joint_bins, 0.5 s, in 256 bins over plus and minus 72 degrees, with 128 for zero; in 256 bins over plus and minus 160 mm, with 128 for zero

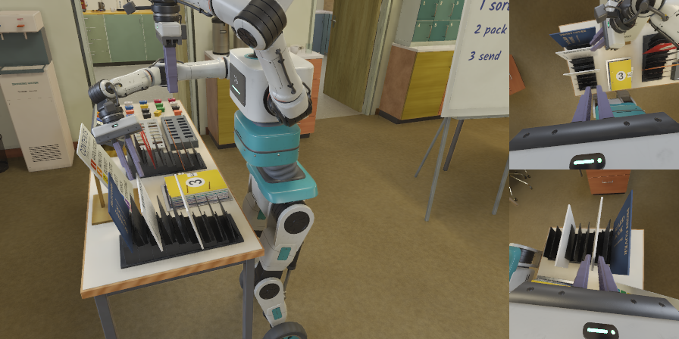R joints 89 -1 -86 53 -64 77 -39, 490 140 1008, -24 48 -84, 97 6 -24, 18. L joints 150 31 -111 94 -40 101 -118, 361 146 1267, 0 0 -100, 6 -100 0, 14. Torso joints 398. Base. Camera 425 1107 1540, -26 -83 -49, -96 29 3

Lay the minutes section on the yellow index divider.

125 129 127 130 127 125 128 37 128 128 128 128 128 128 128 27 128 128 128 128
